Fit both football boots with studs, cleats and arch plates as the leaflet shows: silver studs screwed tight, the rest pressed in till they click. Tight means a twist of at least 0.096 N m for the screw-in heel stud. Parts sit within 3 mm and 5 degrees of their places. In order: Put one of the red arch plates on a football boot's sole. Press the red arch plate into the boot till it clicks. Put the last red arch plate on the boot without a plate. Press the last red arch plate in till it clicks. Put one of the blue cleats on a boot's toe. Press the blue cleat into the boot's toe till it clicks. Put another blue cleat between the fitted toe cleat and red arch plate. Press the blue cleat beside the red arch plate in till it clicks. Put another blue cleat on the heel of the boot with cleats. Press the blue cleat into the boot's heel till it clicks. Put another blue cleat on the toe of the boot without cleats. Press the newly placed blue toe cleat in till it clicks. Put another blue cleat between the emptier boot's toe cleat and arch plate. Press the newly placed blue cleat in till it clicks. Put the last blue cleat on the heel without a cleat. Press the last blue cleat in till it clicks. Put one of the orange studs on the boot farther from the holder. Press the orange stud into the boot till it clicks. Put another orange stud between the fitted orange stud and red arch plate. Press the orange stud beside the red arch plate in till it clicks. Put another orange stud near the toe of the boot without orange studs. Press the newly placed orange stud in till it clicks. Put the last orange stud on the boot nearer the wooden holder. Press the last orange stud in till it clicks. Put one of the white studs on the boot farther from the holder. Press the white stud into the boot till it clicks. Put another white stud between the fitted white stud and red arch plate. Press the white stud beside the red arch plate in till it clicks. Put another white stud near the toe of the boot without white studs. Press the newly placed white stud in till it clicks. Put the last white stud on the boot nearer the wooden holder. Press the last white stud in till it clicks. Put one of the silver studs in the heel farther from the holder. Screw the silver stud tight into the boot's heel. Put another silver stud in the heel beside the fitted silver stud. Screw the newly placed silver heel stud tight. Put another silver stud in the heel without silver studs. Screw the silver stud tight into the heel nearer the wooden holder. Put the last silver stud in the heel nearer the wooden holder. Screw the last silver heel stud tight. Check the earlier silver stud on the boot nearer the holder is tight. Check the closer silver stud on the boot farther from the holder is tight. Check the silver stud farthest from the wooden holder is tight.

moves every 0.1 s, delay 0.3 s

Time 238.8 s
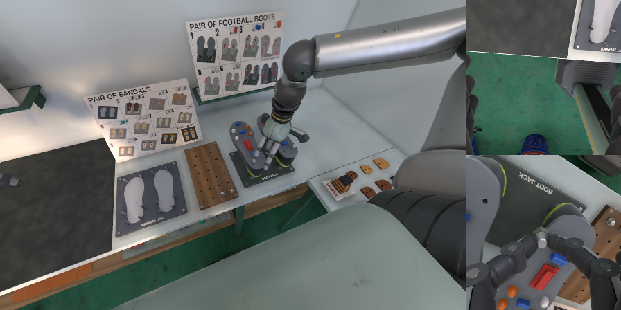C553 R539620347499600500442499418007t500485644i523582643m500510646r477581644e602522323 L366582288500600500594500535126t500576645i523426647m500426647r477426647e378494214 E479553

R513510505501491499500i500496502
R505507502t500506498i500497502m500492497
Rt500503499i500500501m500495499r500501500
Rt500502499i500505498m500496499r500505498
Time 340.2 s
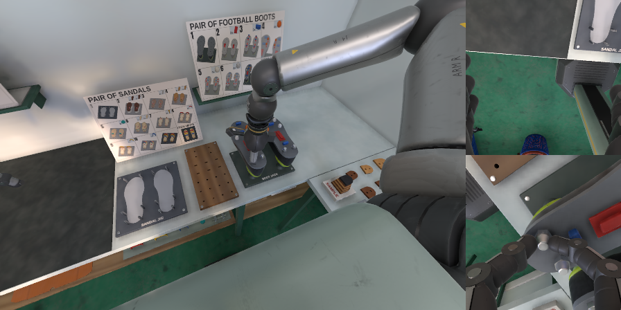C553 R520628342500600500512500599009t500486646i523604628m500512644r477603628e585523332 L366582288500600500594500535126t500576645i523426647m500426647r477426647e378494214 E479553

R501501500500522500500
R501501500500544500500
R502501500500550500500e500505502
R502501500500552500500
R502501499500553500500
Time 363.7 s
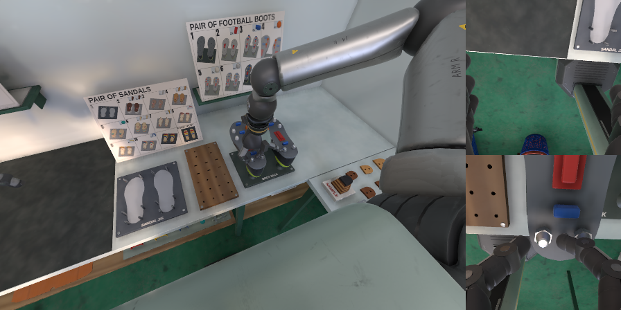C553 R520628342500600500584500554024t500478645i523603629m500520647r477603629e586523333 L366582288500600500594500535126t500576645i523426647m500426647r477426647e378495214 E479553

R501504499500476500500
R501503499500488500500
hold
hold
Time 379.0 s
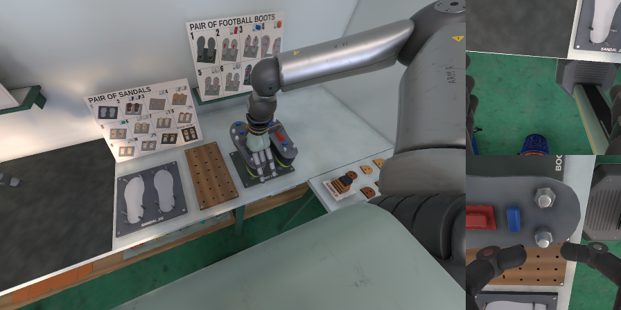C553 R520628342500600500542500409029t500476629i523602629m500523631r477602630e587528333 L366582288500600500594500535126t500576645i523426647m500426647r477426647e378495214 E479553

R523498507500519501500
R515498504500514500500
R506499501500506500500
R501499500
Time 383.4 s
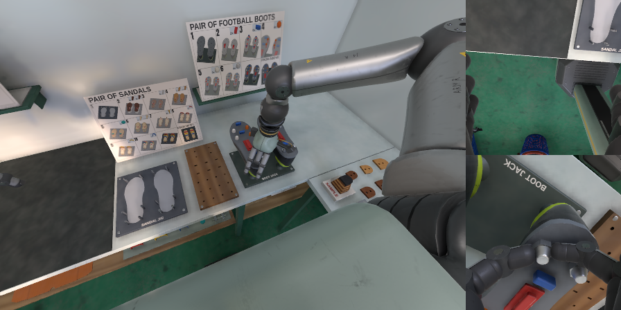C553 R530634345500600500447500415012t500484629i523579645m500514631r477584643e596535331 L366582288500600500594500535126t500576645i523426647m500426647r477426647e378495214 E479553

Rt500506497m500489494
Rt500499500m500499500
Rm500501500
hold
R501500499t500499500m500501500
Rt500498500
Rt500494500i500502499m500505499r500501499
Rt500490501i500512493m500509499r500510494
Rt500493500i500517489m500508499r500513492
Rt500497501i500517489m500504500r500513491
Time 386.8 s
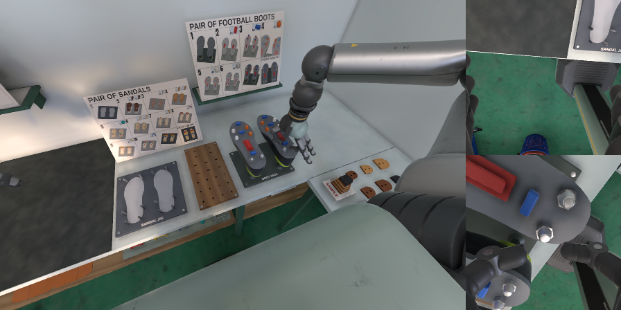C553 R552627354500600500581500442029t500476629i523598633m500523631r477601631e612533319 L366582288500600500594500535126t500576645i523426647m500426647r477426647e378494214 E479553

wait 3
Ri500504496
R499499498
hold
R500499499
Ri500504496
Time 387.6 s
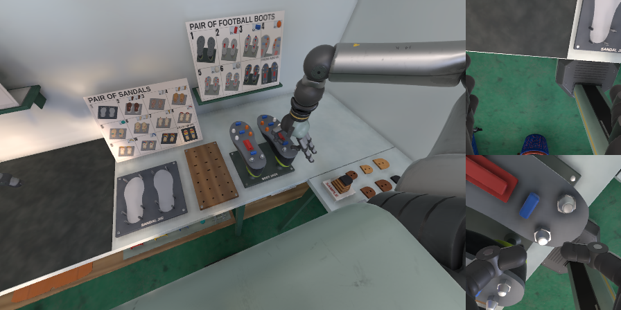C553 R553626354500600500585500447029t500476629i523598633m500523631r477601631e613534318 L366582288500600500594500535126t500576645i523426647m500426647r477426647e378494214 E479553

R501500499
R500505499500498500500
R500510499500496500500
R500512499e495499504
R500512499i500504496e495499504
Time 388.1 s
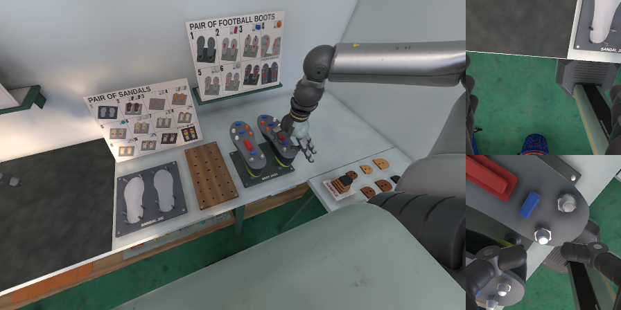C553 R553627354500600500585500447029t500476629i523597634m500523631r477601631e613534318 L366582288500600500594500535126t500576645i523426647m500426647r477426647e378494214 E479553

R500510499e498504503
R501508499e497503503
R501504499e498501502
R500500499i500504497
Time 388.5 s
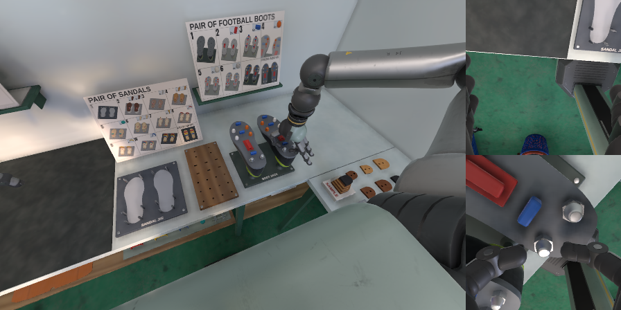C553 R552632354500600500587500450029t500476629i523597634m500523631r477601631e612534319 L366582288500600500594500535126t500576645i523426647m500426647r477426647e378494214 E479553

hold
hold
Rt500501500i500504496m500498500r500502498
Rt500505500m500495500
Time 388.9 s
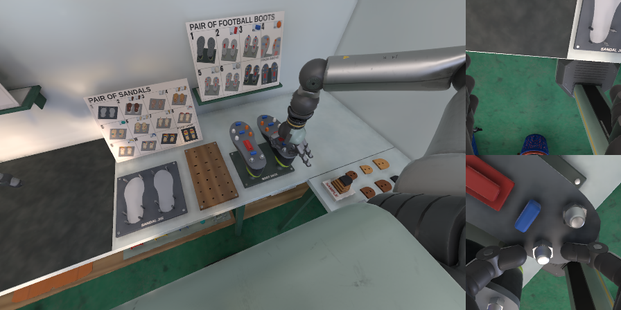C553 R552634354500600500587500450029t500476629i523597634m500523631r477601631e612535320 L366582288500600500594500535126t500576645i523426647m500426647r477426647e378495214 E479553

hold
Rm500495500
Rt500503500m500495500
Rm500495500
Rt500503500m500495500
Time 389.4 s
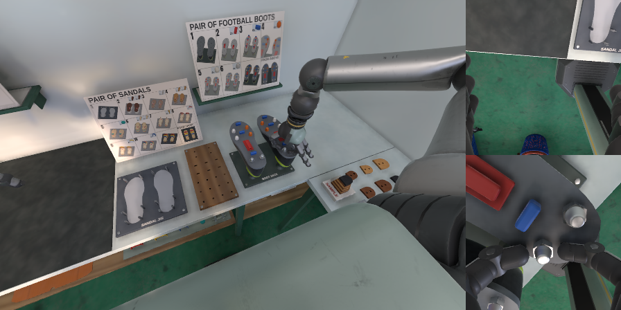C553 R552634354500600500587500450022t500479629i523599633m500519631r477600632e612535320 L366582288500600500594500535126t500576645i523426647m500426647r477426647e378495214 E479553

Rt500503500m500499500
Rt500504500
Rt500502498m500495497
Rt500507495i500501499m500484491r500499500
Rt500512491i500498501m500476484r500497503
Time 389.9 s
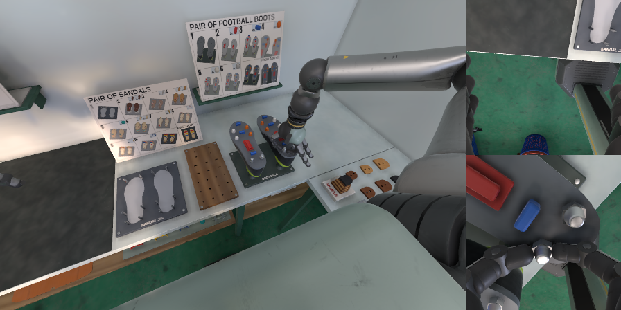C553 R552634354500600500587500450014t500483630i523598633m500515631r477600632e612535320 L366582288500600500594500535126t500576645i523426647m500426647r477426647e378495214 E479553

R500499499500501500500t500514491i500496503m500476483r500494504
R500499499500507500500i500495504m500475483r500495504
R500499499500513500500t500514491i500497502r500494504
R500499499500515500500i500498501m500476484r500493504
R500499499500515500500r500495503
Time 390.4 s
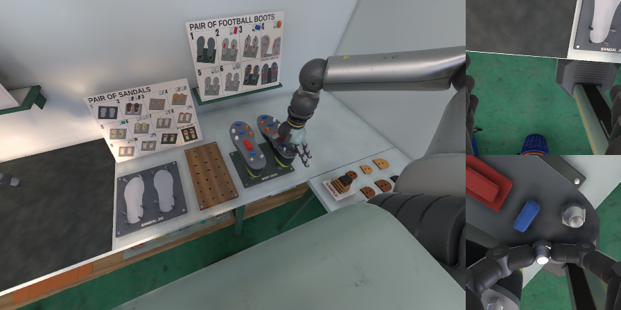C553 R552634354500600500586500449011t500484628i523593637m500513630r477596635e611535320 L366582288500600500594500535126t500576645i523426647m500426647r477426647e378495214 E479553

R500499499500516500500t500513492i500497502m500477485r500494503
R500499499500517500500i500495503m500478485r500493504
R500499500500516500500t500512493m500478486
R500500500500516500500m500479486r500494503
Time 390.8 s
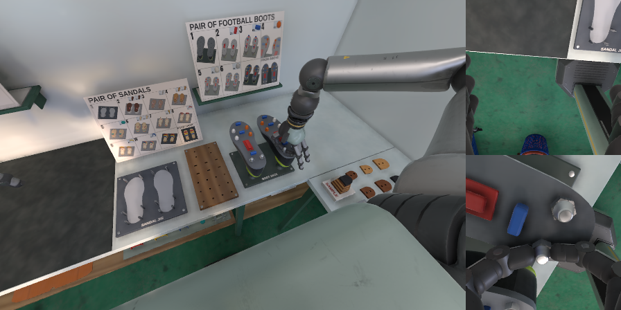C553 R553634354500600500572500430011t500484628i523589640m500513630r477588640e612536320 L366582288500600500594500535126t500576645i523426647m500426647r477426647e378495214 E479553

R500500500500517500500i500498501
R500500500500515500500i500498501m500479487
R500500499500509500500t500511493i500498501r500498501
R500500499500504500500i500498501m500479487
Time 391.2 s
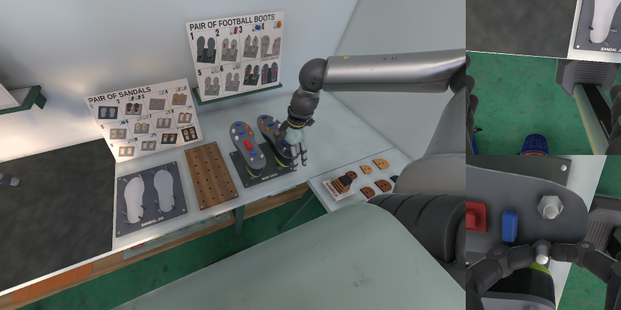C553 R553634354500600500552500415011t500484629i523585642m500513631r477580644e612537320 L366582288500600500594500535126t500576645i523426647m500426647r477426647e378495214 E479553

Ri500498501
hold
Rt500508495m500484491
Rt500503498i500501500m500494497
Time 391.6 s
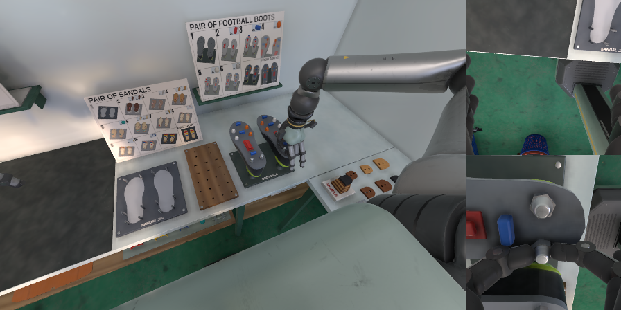C553 R553634354500600500543500410012t500484629i523582644m500513631r477578645e612537320 L366582288500600500594500535126t500576645i523426647m500426647r477426647e378495214 E479553

Rt500499500m500500501
Rm500501500
Rt500499500m500501500
Rt500498500m500501499
Rt500496500m500503499
Rt500492500i500506496m500507499r500508496
Ri500511493m500509499r500514492
Rt500496501m500505500r500519488
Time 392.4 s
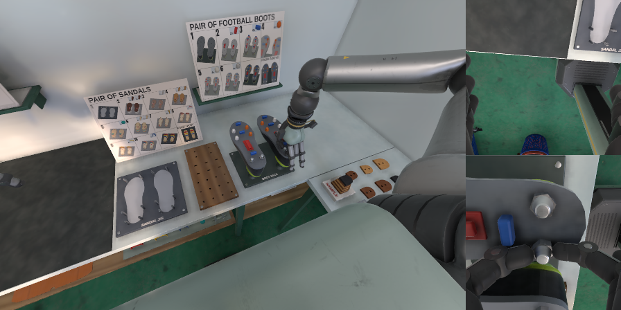C553 R553634354500600500542500409016t500482629i523583644m500515631r477578645e612537320 L366582288500600500594500535126t500576645i523426647m500426647r477426647e378495214 E479553

Rt500499500i500509494r500515489
Ri500506495r500512491
R500498499
R500493499i500504497e498493500
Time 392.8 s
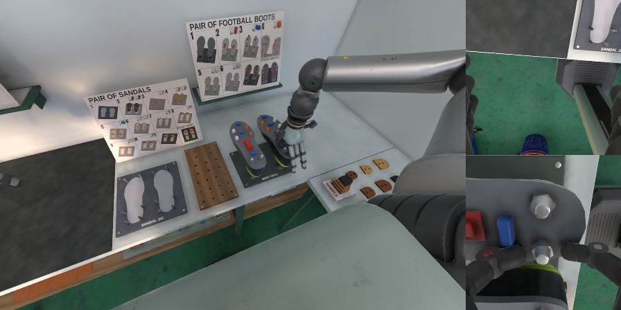C553 R553634354500600500542500409030t500476629i523593637m500523631r477593637e612537320 L366582288500600500594500535126t500576645i523426647m500426647r477426647e378495214 E479553

R500488499r500502499e499493499
R500485499i500505496e502496498
R501485499500501500500i500504496e502496498
R501490500500507500500i500504496e499496500
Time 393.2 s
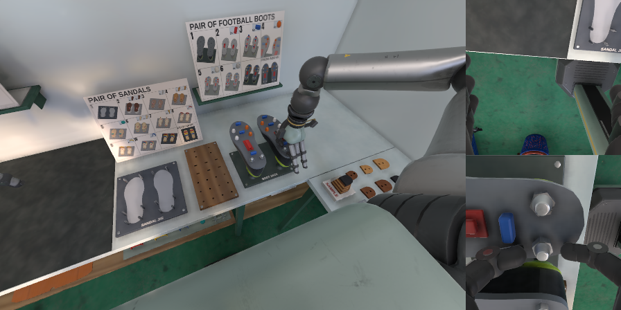C553 R552632354500600500542500409029t500476628i523595635m500523631r477602630e612536320 L366582288500600500594500535126t500576645i523426647m500426647r477426647e378494214 E479553

R502497500500514500500i500504496r500502498
R512498503500518500500i500504496r500502498
R522497507500519500500i500507494
R523497508500519500500
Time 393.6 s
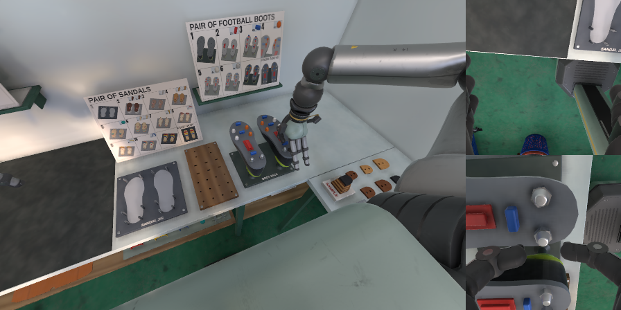C553 R553628354500600500535500406029t500476628i523598633m500523631r477601631e613534319 L366582288500600500594500535126t500576645i523426647m500426647r477426647e378495214 E479553

R519498506500517500500i500504496
R510499502500510500500
R503499500
hold
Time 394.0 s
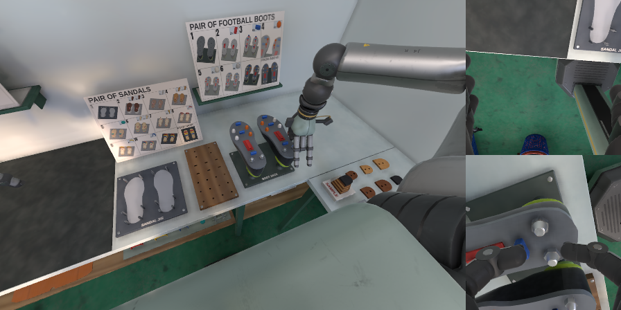C553 R560627357500600500510500401029t500476628i523601630m500523631r477601631e617537315 L366582288500600500594500535126t500576645i523426647m500426647r477426647e378495214 E479553

hold
R500505499500502500500
R500510499500504500500
R500512499
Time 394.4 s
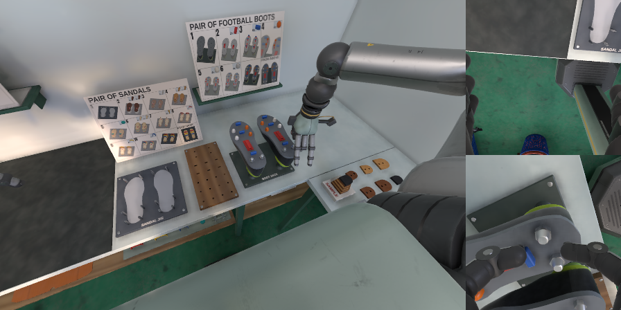C553 R562627357500600500502500400029t500476628i523602629m500523631r477601631e618538314 L366582288500600500594500535126t500576645i523426647m500426647r477426647e378495214 E479553

R500511499
R500510499
R500508499
hold
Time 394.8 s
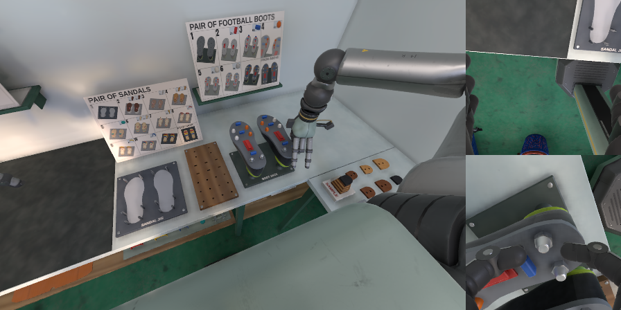C553 R562630357500600500498500400029t500476628i523602629m500523631r477601631e617539315 L366582288500600500594500535126t500576645i523426647m500426647r477426647e378495214 E479553

hold
R500499499
hold
Rt500502501m500498500r500502498
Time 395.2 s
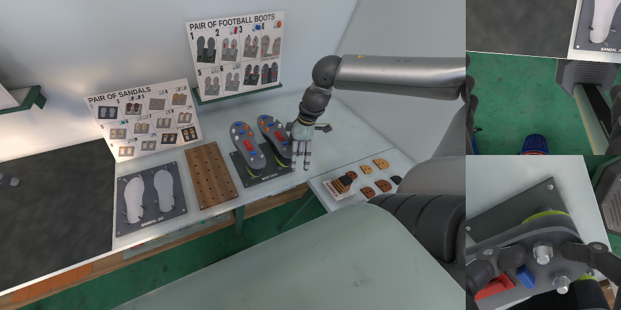C553 R562634357500600500498500400029t500476628i523602629m500523631r477601631e617540315 L366582288500600500594500535126t500576645i523426647m500426647r477426647e378495214 E479553

Rt500505501m500495500
Rt500505500m500495500
Rt500504500m500495500
Rt500503500m500495500
Rm500495500
Rt500503500m500495500
Rt500504500m500500499
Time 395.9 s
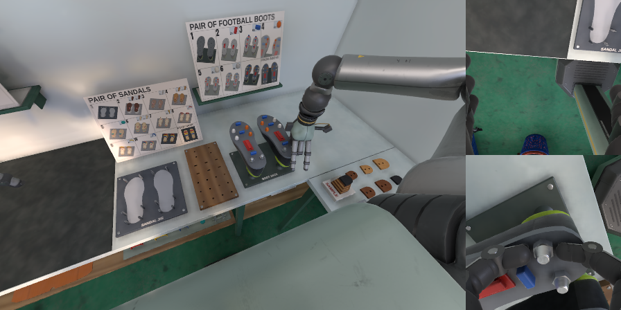C553 R562634357500600500498500400021t500480629i523602629m500518631r477600631e617540315 L366582288500600500594500535126t500576645i523426647m500426647r477426647e378495214 E479553

Rt500504499m500500499
Rt500502498i500500501m500494497r500502498
Rt500507495i500497503m500484492r500499500
Rt500512492i500494505m500476485r500497503
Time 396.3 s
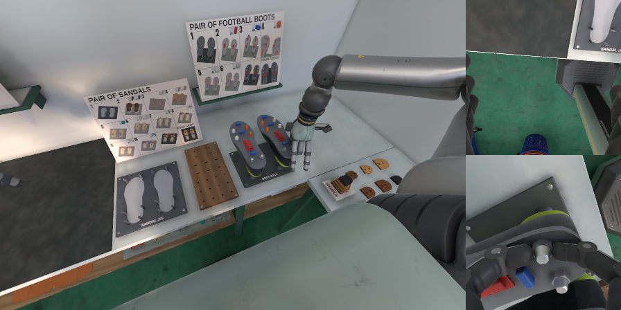C553 R562634357500600500498500400014t500483630i523602629m500515631r477600631e617540315 L366582288500600500594500535126t500576645i523426647m500426647r477426647e378495214 E479553

R500499499501502500500t500514491i500494505m500475483r500494504
R500499500500508500500t500514491i500494505m500475483r500494504
R500499500500515500500i500494505r500494504e497496502
R500499500500518500500i500493505m500476484r500493504
R500499500500519500500t500513492i500493505m500477485r500493504
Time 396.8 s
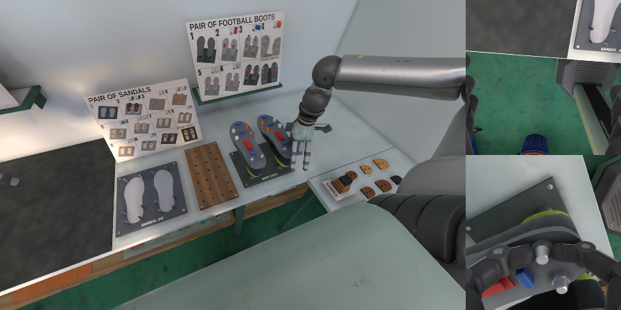C553 R562634357500600500497500400011t500484629i523598633m500513630r477596635e617540315 L366582288500600500594500535126t500576645i523426647m500426647r477426647e378495214 E479553

R500499500500519500500i500493504r500493504
R501499499500519500500t500512492i500493504m500478486r500493504
R501499499500520500500r500493504
R500500500500518500500i500494503m500479486
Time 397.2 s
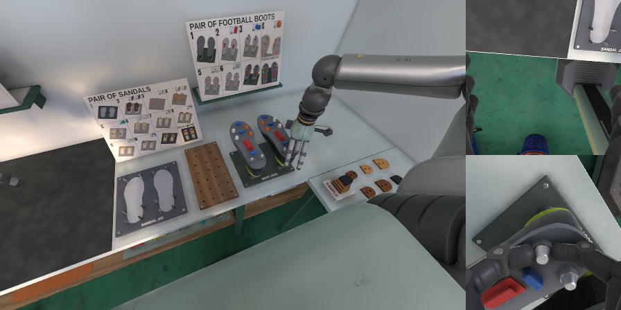C553 R562634357500600500476500403011t500484629i523592638m500513631r477589639e617539316 L366582288500600500594500535126t500576645i523426647m500426647r477426647e378494214 E479553

R500500500500511500500t500511493m500479487r500496502
Ri500495502
Ri500496502
R501500499
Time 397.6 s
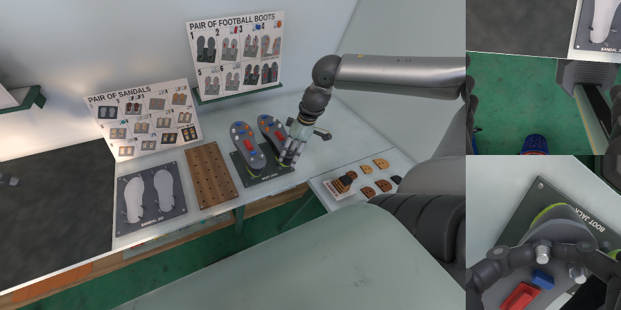C553 R562634357500600500447500415012t500484629i523584642m500513631r477580644e617540316 L366582288500600500594500535126t500576645i523426647m500426647r477426647e378494214 E479553

Rt500509495m500484491
Rt500503498i500501500m500494497
Rt500499500i500502499m500500501
Rm500501500
Rt500499500
Rt500498500m500501499
Rt500496500m500503499
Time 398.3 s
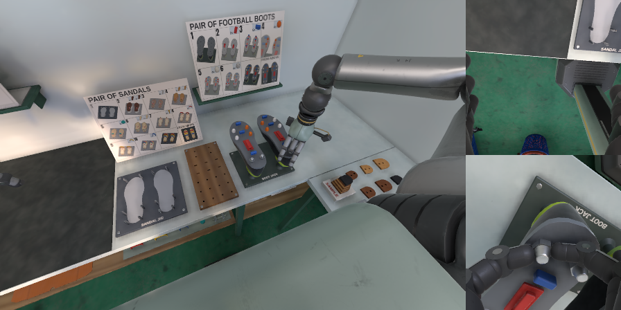C553 R562634357500600500444500417014t500483629i523580644m500514632r477578645e617540315 L366582288500600500594500535126t500576645i523426647m500426647r477426647e378494214 E479553

R500499499t500492501i500507496m500507500r500508496
Rt500490501i500514492m500511500r500514492
Rt500489500i500514492m500511500r500517489
Rt500490500i500513491m500510500r500516489
Rt500494500i500509493r500512491
Ri500504496
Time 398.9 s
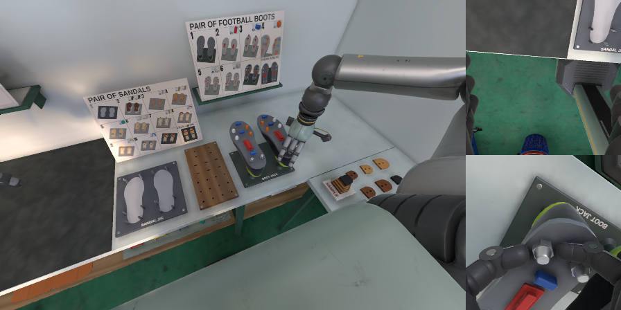C553 R562634357500600500444500417027t500477629i523586641m500521631r477584642e617540315 L366582288500600500594500535126t500576645i523426647m500426647r477426647e378494214 E479553

Ri500504497r500504497
R500498499t500499500i500504496
R500491499i500506495
R499482498i500504496
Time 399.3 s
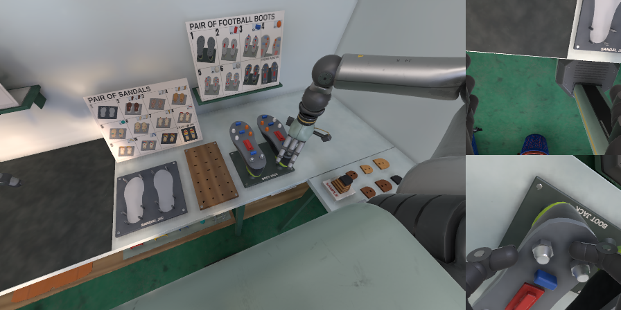C553 R562634357500600500444500417044t500468629i523597634m500530631r477600631e617540315 L366582288500600500594500535126t500576645i523426647m500426647r477426647e378494214 E479553

R495471495i500504496
R488463491e497484500
R476468483i500502498e491480505
R465477476500500500500e483477510
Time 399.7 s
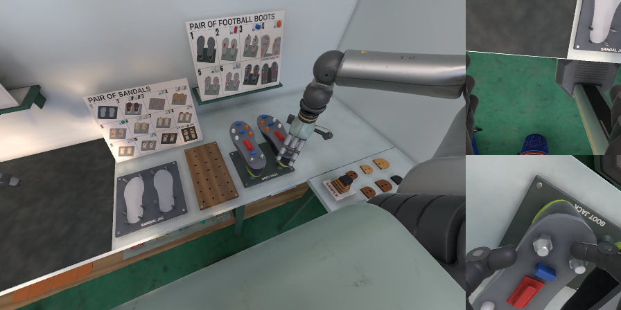C553 R562631357500600500444500417045t500468629i523599632m500531631r477603629e617539315 L366582288500600500594500535126t500576645i523426647m500426647r477426647e378494214 E479553

R460483473e479475512
R459484472e475473513
R459484472e471472513
R459484472e469476513
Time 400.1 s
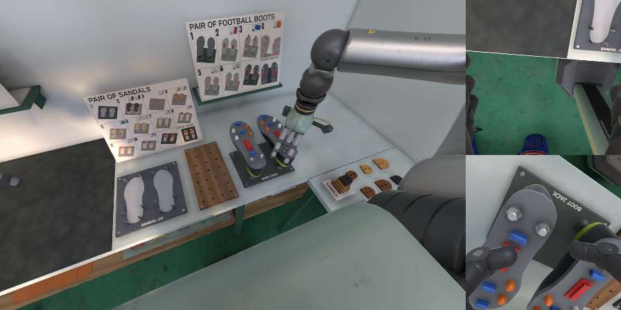C553 R552617351500600501444501417045t500468629i523602629m500531631r477602629e614531316 L366582288500600500594500535126t500576645i523426647m500426647r477426647e378494214 E479553

R460485472499500501500e468479512
R461486473e468480511
R466487477e470484509
R472489480e474488507
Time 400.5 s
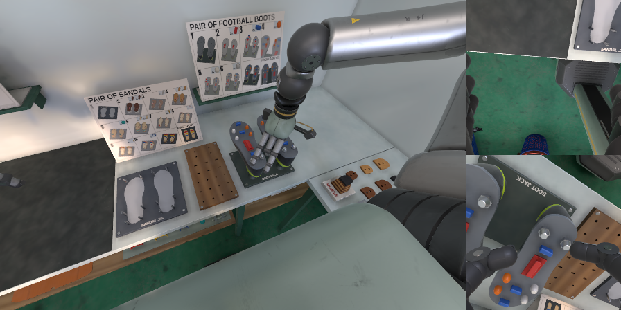C553 R534610339501600501444501417045t500468629i523602629m500531631r477602629e602519322 L366582288500600500594500535126t500576645i523426647m500426647r477426647e378495214 E479553

R480492484e480491504
R487494490
R494496495
hold
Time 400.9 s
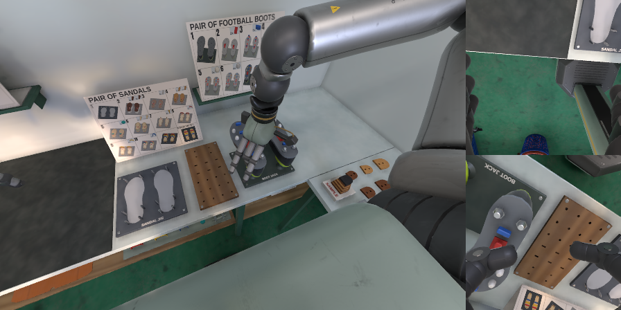C553 R519605329501600501444501417045t500468629i523602629m500531631r477602629e589512326 L367582288500600500594500535126t500576645i523426647m500426647r477426647e378495214 E479553

hold
hold
hold
hold
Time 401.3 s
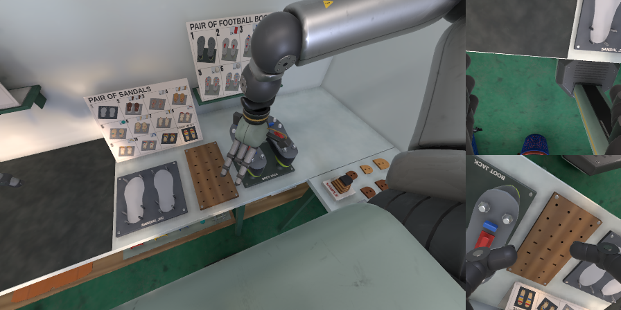C553 R515603327500600500444501417045t500468629i523602629m500531631r477602629e586510326 L366582288500600500594500535126t500576645i523426647m500426647r477426647e378494214 E479553

hold
hold
hold
hold
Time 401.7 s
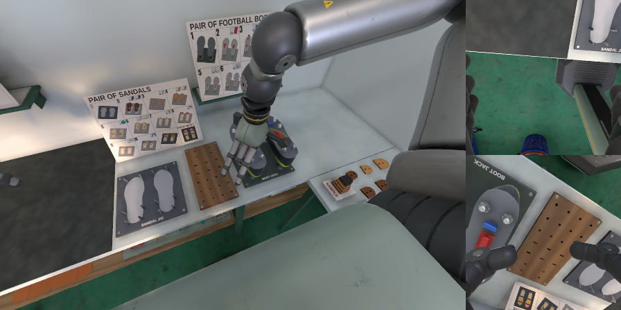C553 R515603327500600500444500417045t500468629i523602629m500531631r477602629e586510326 L366582288500600500594500535126t500576645i523426647m500426647r477426647e378494214 E479553

hold
hold
hold
hold
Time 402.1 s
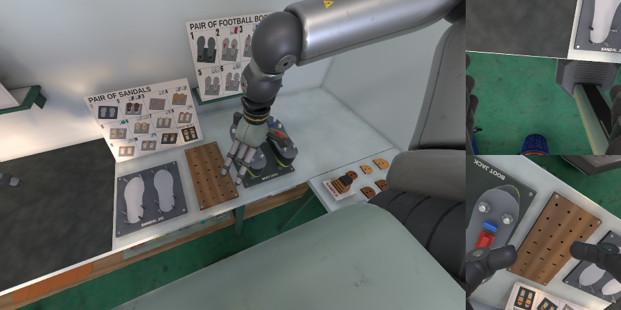C553 R515603327500600500444500417045t500468629i523602629m500531631r477602629e586510326 L366582288500600500594500535126t500576645i523426647m500426647r477426647e378494214 E479553

done
